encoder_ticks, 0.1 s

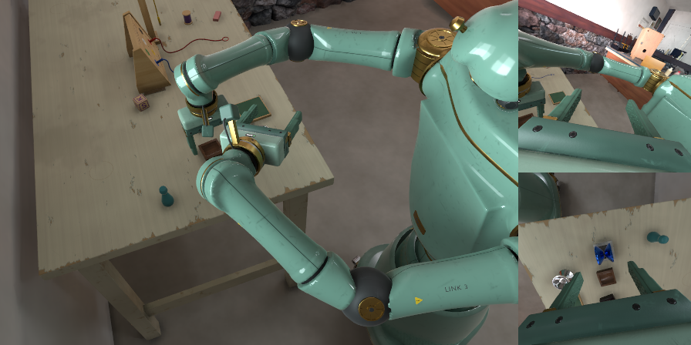R joints 97 34 -73 70 128 -129 157, 613 -254 151, 0 -1 -100, 97 25 0, 80. L joints 87 0 -45 64 157 -101 161, 476 -124 344, -54 -81 -21, -84 53 12, 80. Torso joints 255. Camera 575 435 926, -6 -59 -80, -98 18 -6
3154,2431,1214,2850,3500,582,3833,80,3040,2047,1533,2774,3835,893,3884,80,255

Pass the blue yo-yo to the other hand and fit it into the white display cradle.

done
